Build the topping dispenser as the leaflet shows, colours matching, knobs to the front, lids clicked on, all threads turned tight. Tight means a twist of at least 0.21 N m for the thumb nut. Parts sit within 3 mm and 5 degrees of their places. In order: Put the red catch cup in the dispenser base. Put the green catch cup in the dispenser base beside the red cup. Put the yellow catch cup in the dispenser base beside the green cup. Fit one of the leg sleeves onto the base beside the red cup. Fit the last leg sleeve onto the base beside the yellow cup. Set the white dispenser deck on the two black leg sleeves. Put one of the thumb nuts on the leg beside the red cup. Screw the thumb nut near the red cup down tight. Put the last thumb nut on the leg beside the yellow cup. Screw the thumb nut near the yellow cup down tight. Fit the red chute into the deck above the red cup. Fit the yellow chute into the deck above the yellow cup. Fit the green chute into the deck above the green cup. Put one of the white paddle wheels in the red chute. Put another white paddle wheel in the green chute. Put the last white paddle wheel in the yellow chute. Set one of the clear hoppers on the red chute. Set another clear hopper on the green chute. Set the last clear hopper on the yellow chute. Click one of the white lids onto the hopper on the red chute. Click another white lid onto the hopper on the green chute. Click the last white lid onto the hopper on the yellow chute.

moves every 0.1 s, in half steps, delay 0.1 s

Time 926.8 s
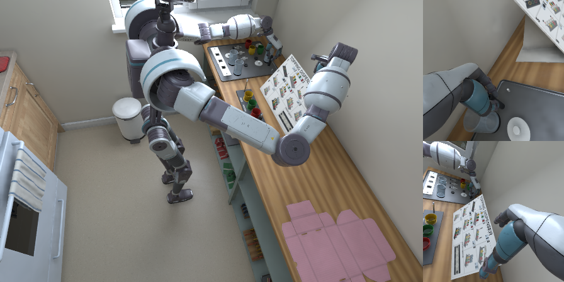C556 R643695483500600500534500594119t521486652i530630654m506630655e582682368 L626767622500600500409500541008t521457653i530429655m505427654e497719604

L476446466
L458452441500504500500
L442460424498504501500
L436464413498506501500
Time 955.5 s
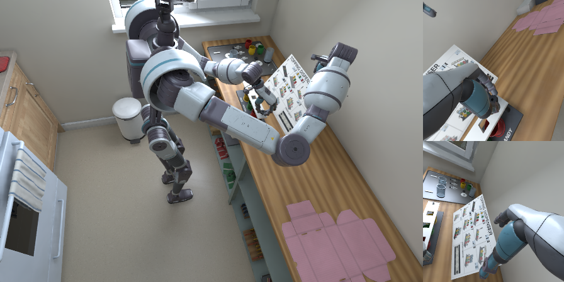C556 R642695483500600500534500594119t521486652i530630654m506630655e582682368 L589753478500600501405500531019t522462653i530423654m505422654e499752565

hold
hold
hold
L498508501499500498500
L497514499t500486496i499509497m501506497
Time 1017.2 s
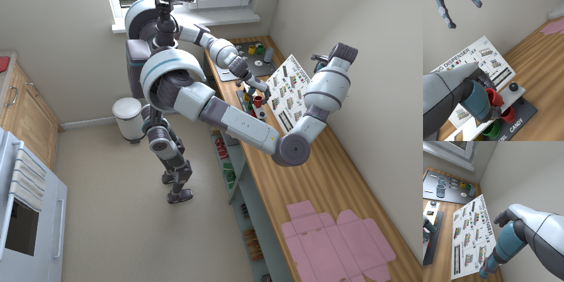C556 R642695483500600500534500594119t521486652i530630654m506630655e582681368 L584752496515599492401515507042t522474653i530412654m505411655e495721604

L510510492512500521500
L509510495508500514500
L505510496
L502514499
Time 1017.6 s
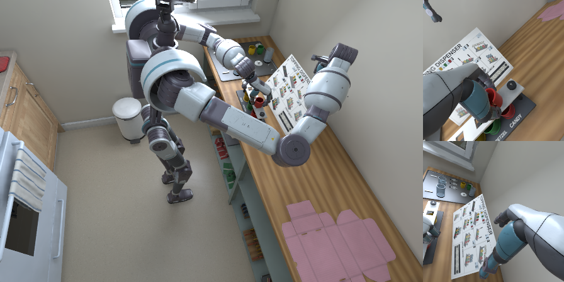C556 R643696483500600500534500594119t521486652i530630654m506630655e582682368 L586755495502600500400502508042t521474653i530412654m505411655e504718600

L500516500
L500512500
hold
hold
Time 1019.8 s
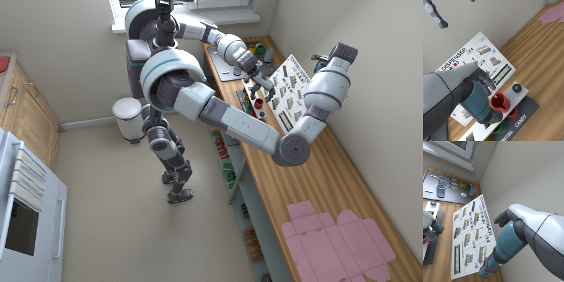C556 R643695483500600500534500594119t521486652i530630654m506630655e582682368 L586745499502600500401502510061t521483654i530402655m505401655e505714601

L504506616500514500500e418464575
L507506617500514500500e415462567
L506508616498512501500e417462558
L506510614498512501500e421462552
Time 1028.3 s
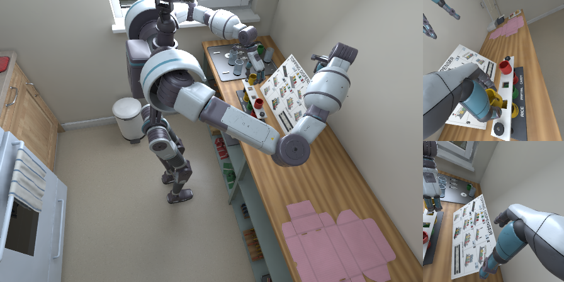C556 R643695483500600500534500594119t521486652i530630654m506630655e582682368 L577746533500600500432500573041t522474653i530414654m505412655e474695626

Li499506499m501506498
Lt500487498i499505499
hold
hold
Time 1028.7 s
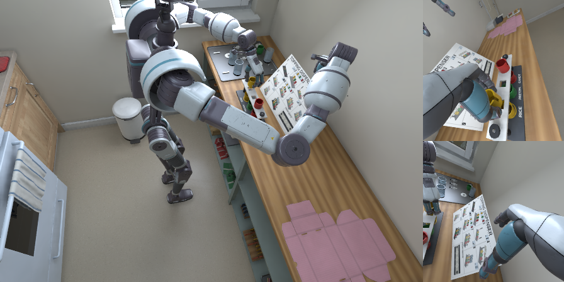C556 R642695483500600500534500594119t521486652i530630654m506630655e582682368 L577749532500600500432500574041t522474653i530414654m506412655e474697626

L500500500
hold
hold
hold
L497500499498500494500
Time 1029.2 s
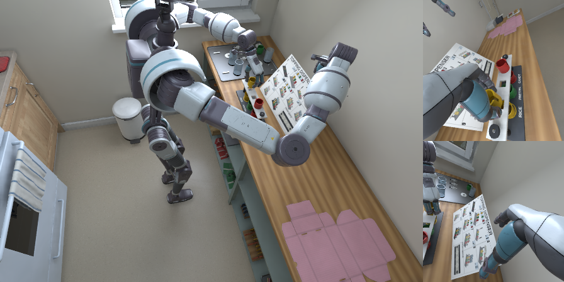C556 R642695483500600500534500594119t521486652i530630654m506630655e582682368 L577750532500600500432500574041t522474653i530414654m506412655e474697626

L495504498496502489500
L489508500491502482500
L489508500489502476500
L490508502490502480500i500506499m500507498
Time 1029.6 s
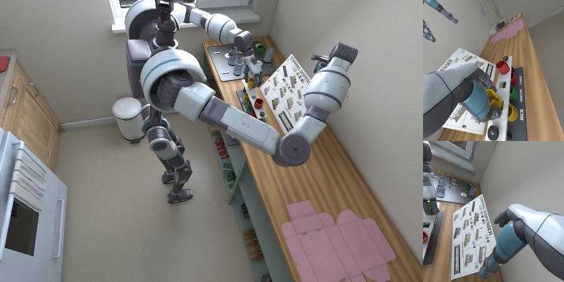C556 R643695483500600500534500594119t521486652i530630654m506630655e582682368 L576750532509599496433510574041t522474653i530414654m506412655e469698627

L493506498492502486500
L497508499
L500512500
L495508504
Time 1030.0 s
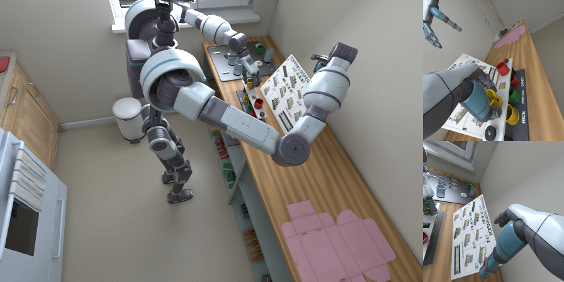C556 R642695483500600500534500594119t521486652i530630654m506630655e582682368 L575752531518598491435519574041t522474653i530414654m505412655e462699628

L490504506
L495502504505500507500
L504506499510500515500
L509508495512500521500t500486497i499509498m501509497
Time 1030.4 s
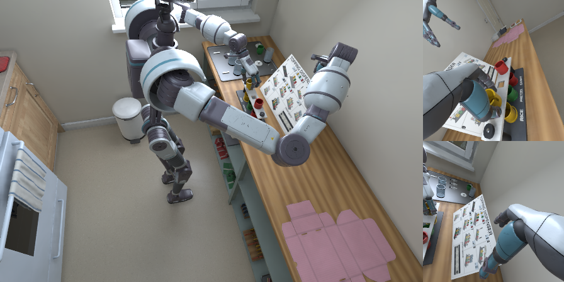C556 R642695483500600500534500594119t521486652i530630654m506630655e582682368 L575753532515599493435515575040t522473653i530413655m505411655e462699628

L510510494512500521500t501485497i499510498
L509512495510500513500t501484496m501510497
L505512496t501486497i500508498m501508498
L501512497t500488498i500506499
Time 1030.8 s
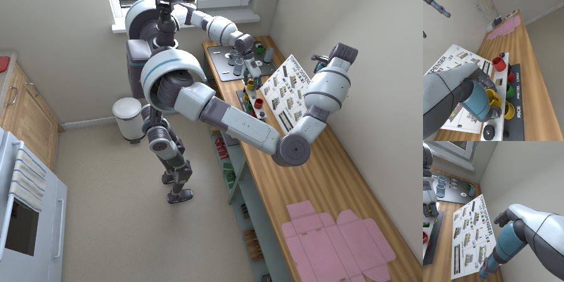C556 R643696483500600500534500594119t521486652i530630654m506630655e582682368 L576755531504600500434503575040t522474653i530414654m505412655e471700626

L500514500
L500512500
hold
Lt501486497i499507498
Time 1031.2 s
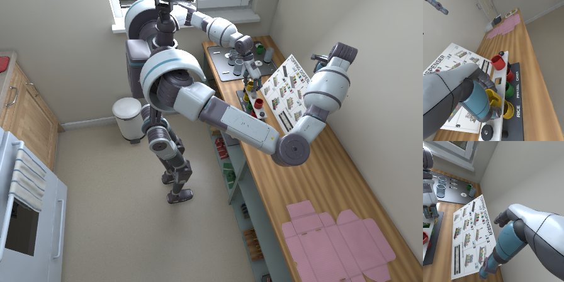C556 R642695483500600500534500594119t521486652i530630654m506630655e582682368 L576757531504600500434503575041t521474653i531414655m506412655e472701625

Lt501484497i499508498m500508498
Lt501487498i499506499m500506499
Lt500496500i500502500m500502500
Lt500501500i501500500m501500500
Li500499500m501499500
Lt500501500i500499500
Lt500501500i500498500m500499500
L500502500t500503500i500497500m500497499
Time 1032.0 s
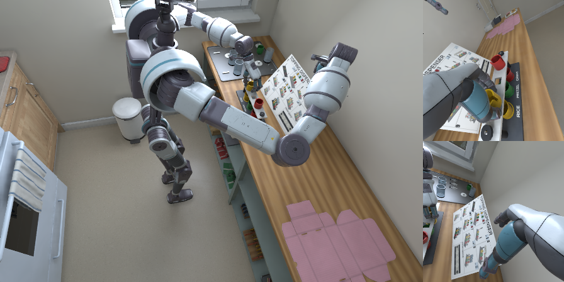C556 R642695483500600500534500594119t521486652i530630654m506630655e582682368 L576757531504600500434502575044t521476653i530413655m506410655e472701625

Lt500507500i500491500m500492499
Lt500508500
Lt500508500m500496500
Li499498500
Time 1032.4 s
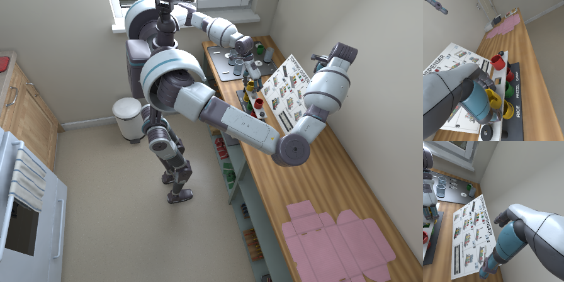C556 R642695483500600500534500594119t521486652i530630654m506630655e582682368 L576757531504600500434502575058t521482653i531405655m506403654e472701625

Lm500501500
L500498500t501501500
L500484500t501500500
L500466500i500498500m500498500
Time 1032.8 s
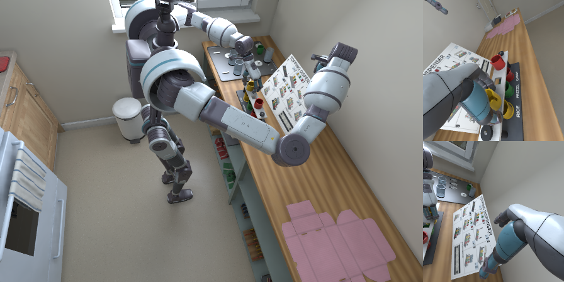C556 R642695483500600500534500594119t521486652i530630654m506630655e582682368 L576757531504600500434502575061t521485653i530404655m506403654e472701625

L501444502500498500500t500498500e507472508
L504430509501496502500e506464510
L513434538501490502500e492464514
L521452571500484500500e477468518
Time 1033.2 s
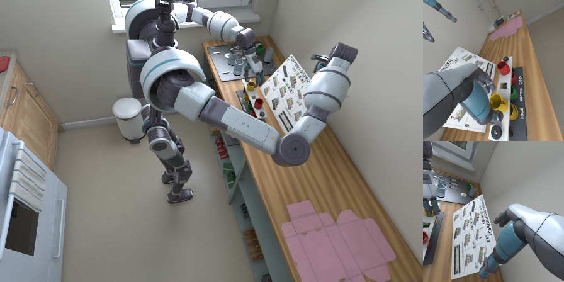C556 R642695483500600500534500594119t521486652i530630654m506630655e582682368 L577745533504600501432502574061t522484653i530402655m506402654e473696627

L525478593498480501500e466474517
L529494602499480503500
L530502604500482500500
L529512602500482500500
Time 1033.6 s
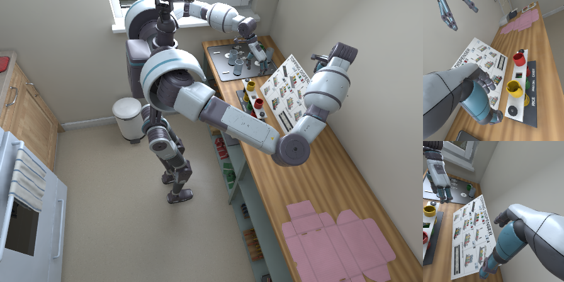C556 R642695483501600500534500594119t521486652i530630654m506630655e582682368 L583740552503600500423502563061t522483653i530402655m506401654e467690630

L529512602501480502500
L532508604503480501500
L529510602502480499500
L527512603500482500500
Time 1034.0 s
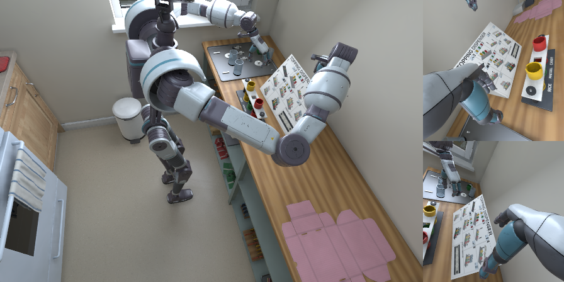C556 R642695483500600500534500594119t521486652i530630654m506630655e582681368 L589742574502600501415501552061t522483653i530402655m506401654e462689631

L530508604500482500500e493490505
L530508604502480499500e499490503
L529510602502480499500e503494501
L529510602502480499500
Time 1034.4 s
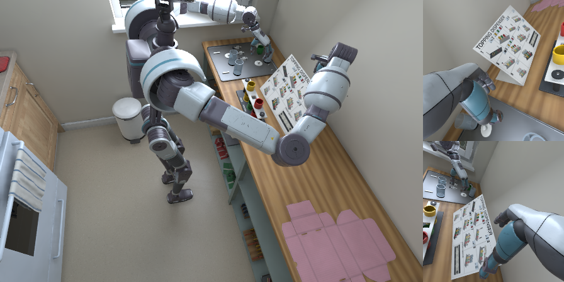C556 R642695483500600500534500594119t521486652i530630654m506630655e582682368 L595744596501600500408501539061t522483653i530402655m506401654e460687632

L529512602500482500500
L531510602500482500500
L529510602502480499500
L529510602503480501500
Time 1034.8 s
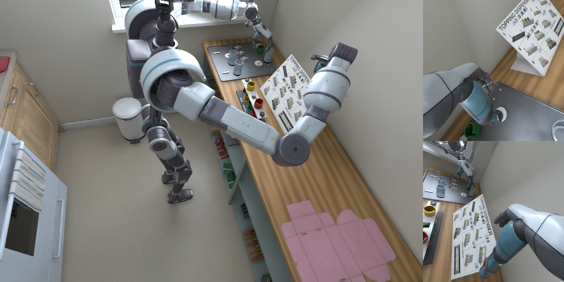C556 R642695483500600500534500594119t521486652i530630654m506630655e582682368 L601747618501600500404501527061t522483653i530402655m506401654e463688632

L529512602503480501500
L531514602502480499500e533500491
L530522600502482499500e539502489
L529532596502482499500e544508485
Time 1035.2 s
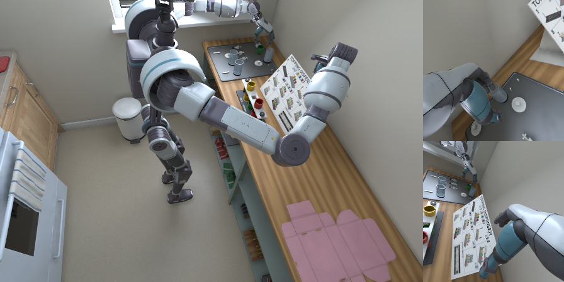C556 R642695483500600500534500594119t521486652i530630654m506630655e582682368 L608749640500600500401500512061t522483653i530402655m506401654e469689630

L525552587502480499500
L522562573502480499500
L513562544502486499500
L507550519502492499500
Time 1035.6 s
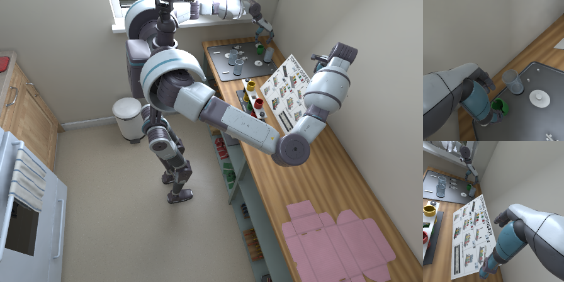C556 R643695483500600500534500594119t521486652i530630654m506630655e582682368 L613760657500600499400500499061t522483653i530402655m506401654e479692626

L501530504
hold
hold
hold
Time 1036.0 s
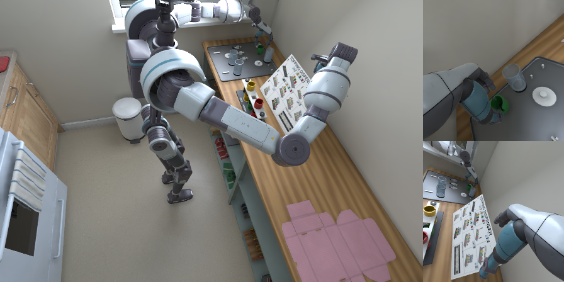C556 R642695483500600500534500594119t521486652i530630654m506630655e582682368 L613765659500600499400500497061t522483653i530402655m506401654e481695624

L500516500503498501500
L500530500502496499500
L497542499
L498546501500498500500
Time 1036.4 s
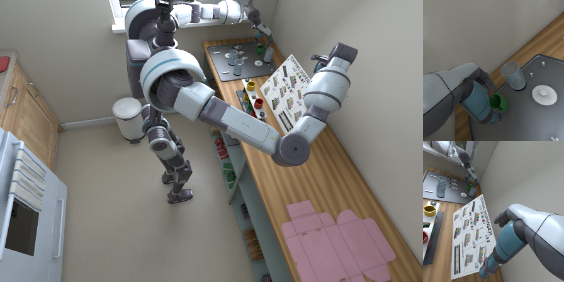C556 R643695483500600500534500594119t521486652i530630654m506630655e582682368 L613769658500600500400500495061t522483653i530402655m506401654e481696624

L500544500
L502534499
L500520500
hold
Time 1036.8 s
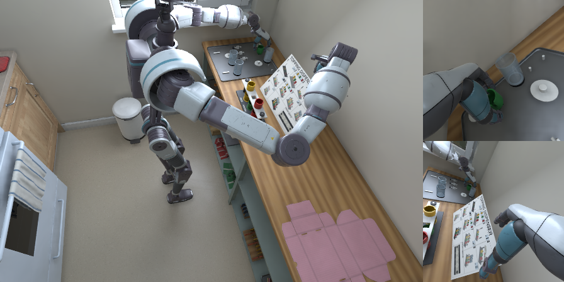C556 R643695483500600500534500594119t521486652i530630654m506630655e582682368 L613778658500600500400500494061t522483653i530402655m506401654e482700622

hold
Lt500498500i500502500m500502500
Lt500494500i500505500m500505500
hold
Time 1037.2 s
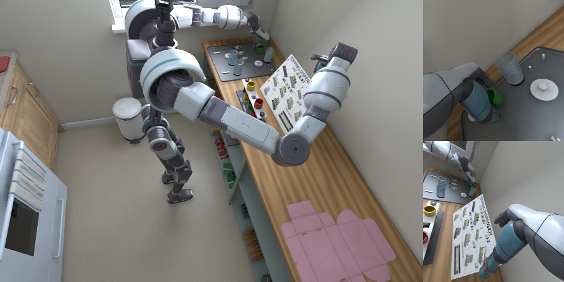C556 R642695483500600500534500594119t521486652i530630654m506630655e582682368 L613778659500600500400500494059t522482653i530403655m506402654e482701621

Li500505500m500505500
Lt500496500i500505500m500505500
Li500505500m500505500
Lt499496500i500505500m500505500
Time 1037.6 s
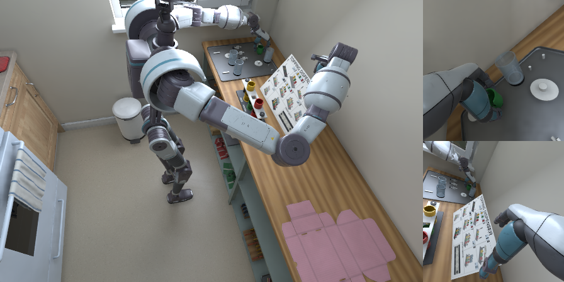C556 R643695483500600500534500594119t521486652i530630654m506630655e582682368 L613778659500600500400500494047t522477653i530409655m506409654e482701621

Lt499501500i500505500m500505500
Lt500494499i500503499m500501499
Lt501487498i500506499m500502499
L500496500t502480497i500509498m500503499
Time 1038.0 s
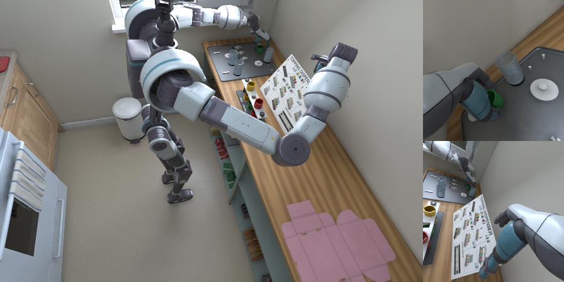C556 R642695483500600500534500594119t521486652i530630654m506630655e582682368 L613778659500600500400500494044t521477653i530413654m506412654e482701621

L499480498m500505499e497484508
L500458496t501482496i500512497m500508498e491474514
L498428488500502500500t501483497i500513497
L494410472
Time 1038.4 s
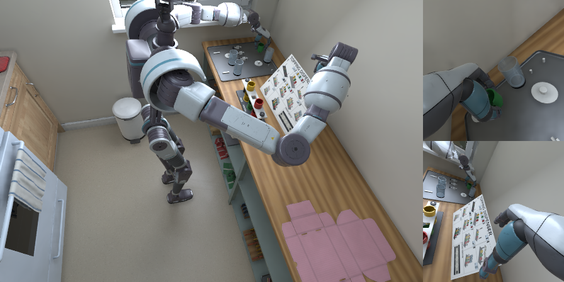C556 R643695483500600500534500594119t521486652i530630654m506630655e582681368 L613772658500600500400500494042t522474653i530412655m506411655e481698623

L492400456
L488406436498502501500
L483424418498504501500
L482436408e462470519
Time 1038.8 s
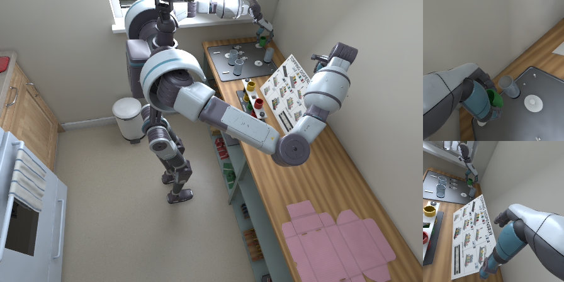C556 R642695483500600500534500594119t521486652i530630654m506630655e582682368 L610752647500600501400500496042t522474653i531413654m506412654e473690628

L481448400498502501500e465474516
L479456397498502501500e472480511
L478468393
L478470393498502501500
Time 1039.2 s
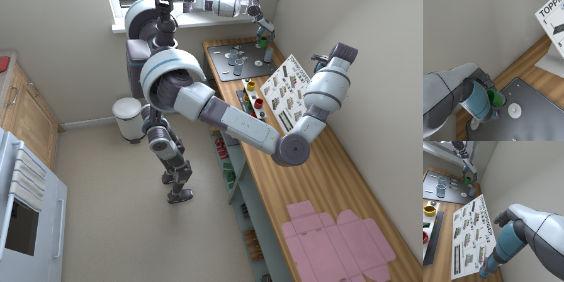C556 R642695483500600500534500594119t521486652i530630654m506630655e582682368 L606742626500600501400500497042t522474653i531413654m506412654e466685631

L478478388498504501500
L478484388
L478486388498502501500
L476488389498502501500e506498500
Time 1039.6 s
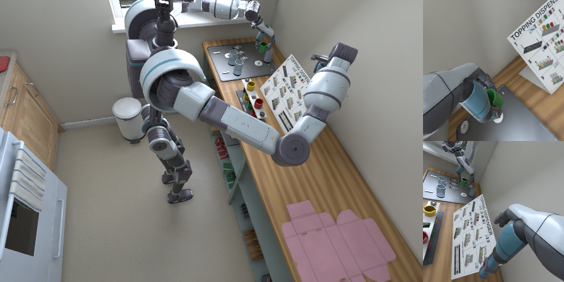C556 R642695483500600500534500594119t521486652i530630654m506630655e582682368 L601737603500600501400500498041t522474653i531413654m506412654e463685632

L476488389498504501500
L476488389
L478486388
L478488388498502501500
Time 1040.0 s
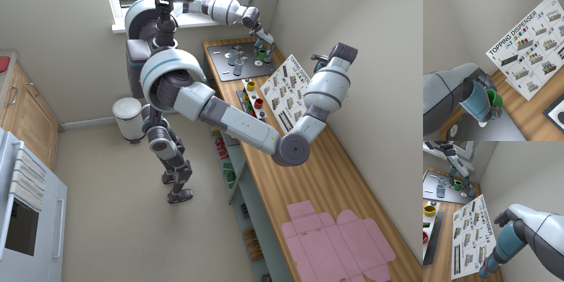C556 R642695483500600500534500594119t521486652i530630654m506630655e582682368 L596734579501600501400501500041t522474653i531413654m506412654e465685632

L478488388e536508488
L478488388499502503500e544508485
L478488388499504503500e549512483
L476494387e554518479
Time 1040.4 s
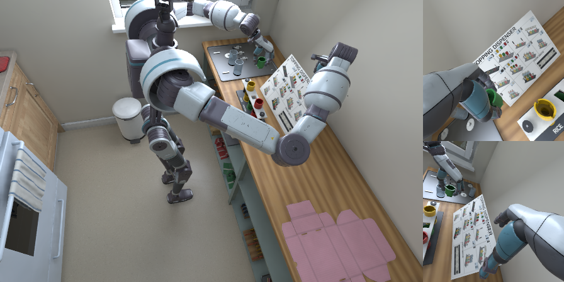C556 R642695483500600500534500594119t521486652i530630654m506630655e582681368 L591731556500600500400500501041t522474653i531413654m506412654e473688629

L476500389500502500500t502482496i499511498e556522474
L479502390500502500500e561524468
L477516391e561530463
L477534395e559538460
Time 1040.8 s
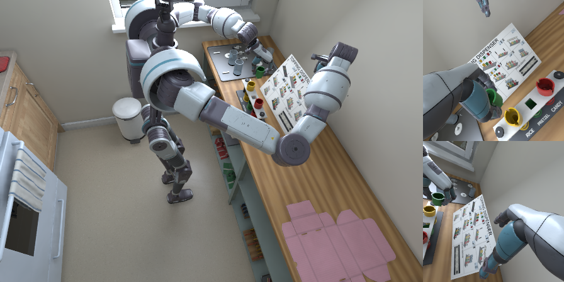C556 R643695483500600500534500594119t521486652i530630654m506630655e582681368 L586732532500600500400500503041t522474653i530413655m505412654e485692624

L482554408500504500500
L487572428
L490572457
L493556481
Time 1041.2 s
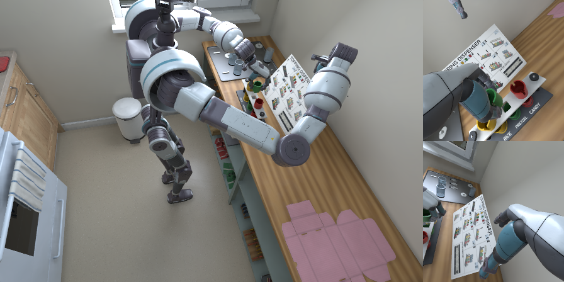C556 R643695483500600500534500594119t521486652i530630654m506630655e582682368 L582744514500600500400500504041t523474653i530413655m505412654e495702615

L497530497
hold
hold
L502500499
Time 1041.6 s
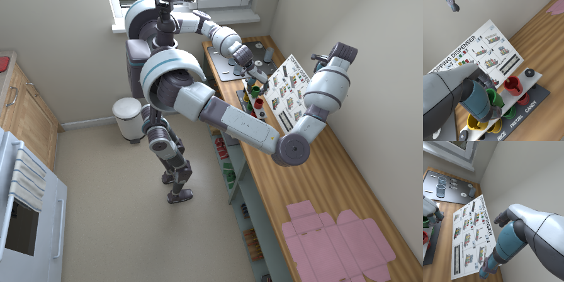C556 R642695483500600500534500594119t521486652i530630654m506630655e582682368 L581750513500600500400500504041t523474653i530413655m505412654e494707613

hold
hold
L498500501497500497500
L497502503495500491500
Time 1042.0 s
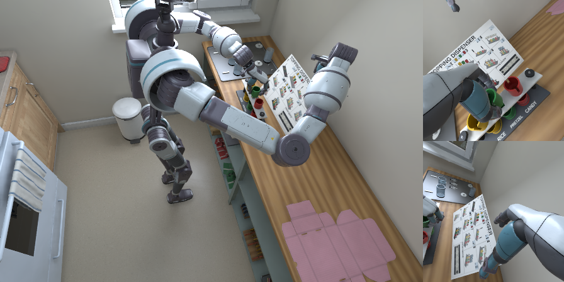C556 R643695483500600500534500594119t521486652i530630654m506630655e582682368 L582750513500600500400500505041t523474653i530413655m505412654e494707613

L493506505492500486500e463508516
L493506505488498481500e453512518
L495506504489498483500
L496506501491500488500
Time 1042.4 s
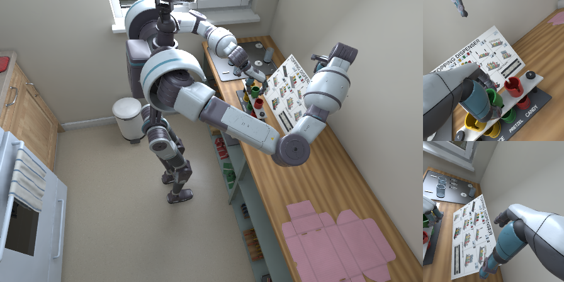C556 R642695483500600500534500594119t521486652i530630654m506630655e582682368 L581751514511599493401511503041t523474653i530413655m505412654e487708616

L498506501
L498510501499500498500
L495508504t500482496m501507498
L490506506
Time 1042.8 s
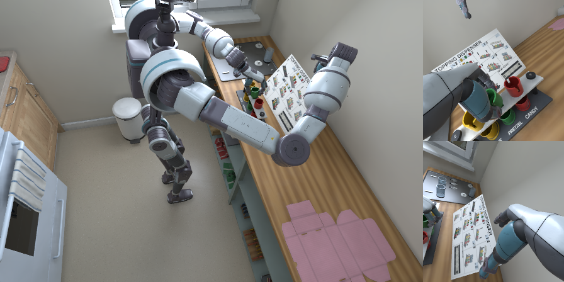C556 R643695483500600500534500594119t521486652i530630654m506630655e582682368 L581752514515598491401515503041t523474653i530413655m505412654e482710617

L494504502505500507500
L503506497510500515500
L508510493513500523500
L510512492513500523500
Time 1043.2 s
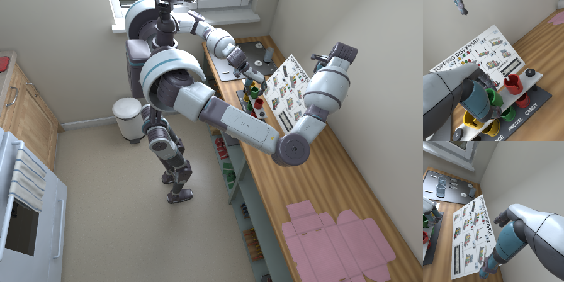C556 R642695483500600500534500594119t521486652i530630654m506630655e582682368 L581753514509600495400509504041t522473653i530412655m506411655e485710616

L509512495
L506512498504500505500
L502512499
L501514497
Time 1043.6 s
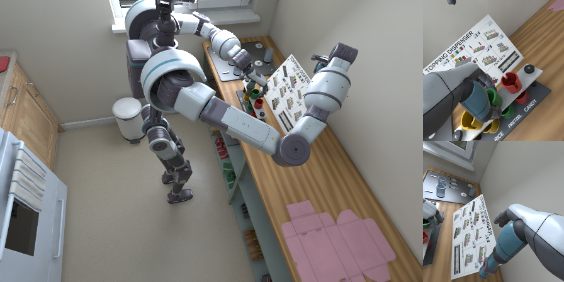C556 R643695483500600500534500594119t521486652i530630654m506630655e582682368 L582756513500600500400500504041t522473653i530412655m506411655e492709613

L502512499
hold
hold
hold
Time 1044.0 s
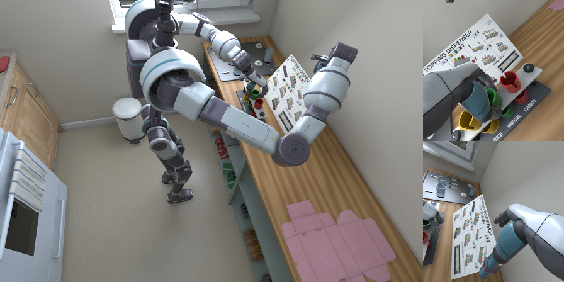C556 R642695483500600500534500594119t521486652i530630654m506630655e582682368 L582757513501600500400501504041t522474653i530413655m506411654e492710612

Lt501487498i499509498m501506499
Lt500496499i500503499m500502499
Lt500501500i500499500m500499500
hold
L498504501i500499500m500499500
Lt500501500i500499500m500499500
Lt500503500i500497500m500497500
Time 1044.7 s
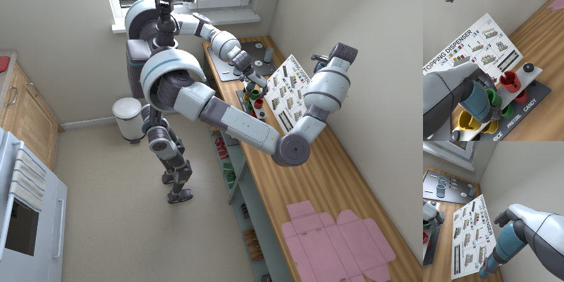C556 R643695483500600500534500594119t521486652i530630654m506630655e582682368 L582757513500600500400500504045t522476653i530411655m506410654e492710612

Lt500507500i500491500m500493500
Lt500505500i500493500m500494500
Lt500502500m500497500
L500496500
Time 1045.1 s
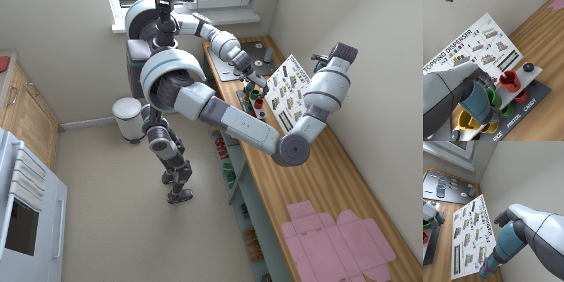C556 R642695483500600500534500594119t521486652i530630654m506630655e582682368 L582757513500600500400500504058t522481653i530404655m506403655e492710612

L500480500e506484504
L500462500
L502450499
L499454498
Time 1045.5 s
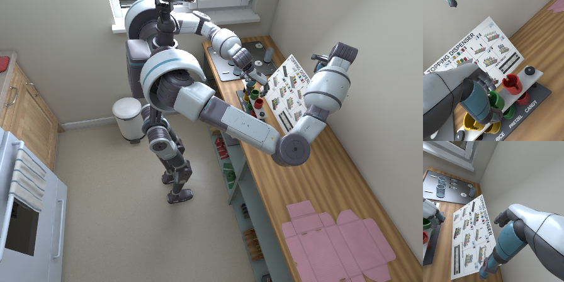C556 R643695483500600500534500594119t521486652i530630654m506630655e582681368 L582752513501600500400501504057t522481653i530403655m506403655e493708613

L500472500
hold
L500500500
hold
hold
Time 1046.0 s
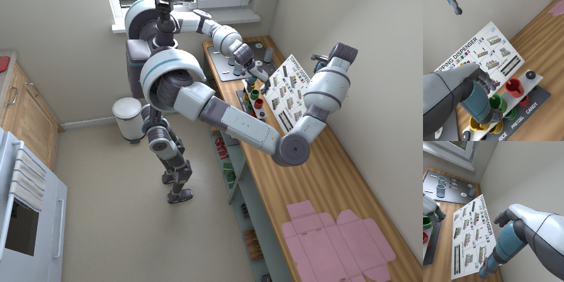C556 R642695483500600500534500594119t521486652i530630654m506630655e582682368 L582747513500600500400500504057t522481653i530403655m506403655e495705613

Lt500503501i499495501m500506498
Lt499513502i496484502m500525485
Lt499524501i493476500m501535466
Lt500526499i493477498m502533449
Lt500520497i495483496m502517457
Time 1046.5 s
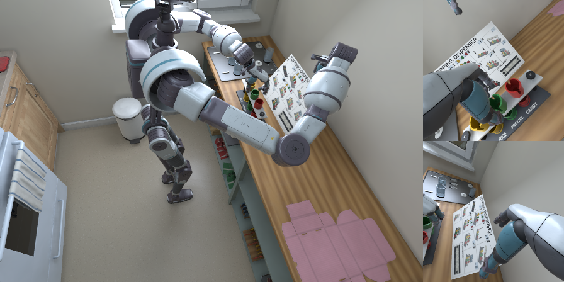C556 R642695483500600500534500594119t521486652i530630654m506630655e582682368 L582747513500600500400500504066t521494655i526387657m507428638e495705613

Lm501506475
Lt500504499m501501490
hold
hold
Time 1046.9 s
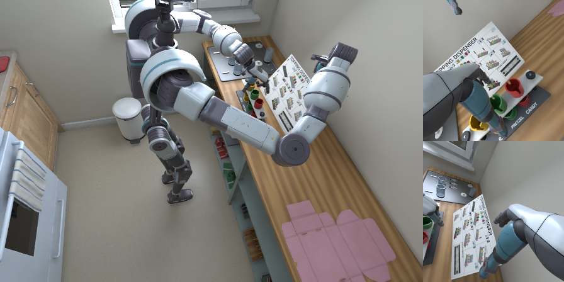C556 R642695483500600500534500594119t521486652i530630654m506630655e582682368 L582747513500600500400500504085t521513652i522371653m508446595e495705613

hold
hold
L499490515500504500500t501497501i500508502
L499484535500510500500t500494502i500511502
L494486567500520500500t500491501i500513501
